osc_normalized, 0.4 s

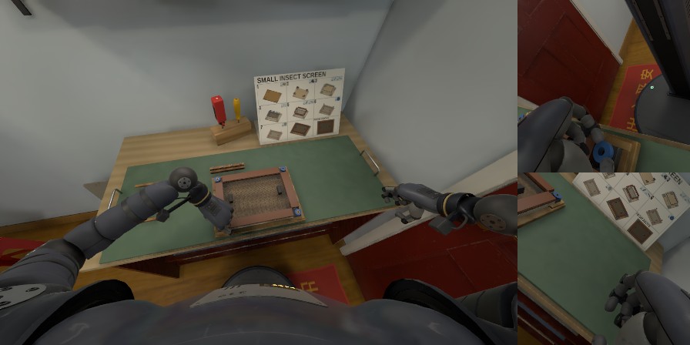R 334 -406 958, -1 0 -100, 96 30 -1, 17, tips 17 24 107, 17 70 108, 6 43 74, -10 40 66, -21 39 60. L 311 128 859, 0 0 -100, 56 83 0, 10, tips 18 -29 107, 18 -63 108, 7 -45 63, -10 -42 56, -22 -42 51. Base. Head 0 55. Camera 122 0 1456, 57 0 -82, 0 -100 0

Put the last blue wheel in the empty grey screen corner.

[0.000, 0.000, 0.000, 0.000, 0.000, 0.000, 0.64, 0.000, 0.000, 0.000, 0.000, 0.000, 0.000, 0.000, 0.000, 0.000, 0.000, 0.000, 0.000, 0.000, 0.000, 0.000, -0.004, 0.007, -0.011, 0.000, 0.000, 0.000, 1.00, 0.000, 0.000, 0.000, 0.000, 0.000, 0.000, 0.000, 0.000, 0.000, 0.000, 0.000, 0.000, 0.000, 0.000, 0.000, 0.000, 0.000, 0.000, 0.000, 0.000]
